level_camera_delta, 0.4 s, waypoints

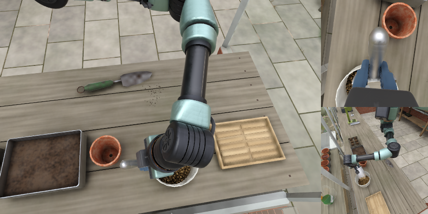R -36 494 84, -33 94 6, -19 -13 97, 17. Camera 693, 2 90 44, 100 -2 0

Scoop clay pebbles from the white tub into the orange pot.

R522484499490490530483
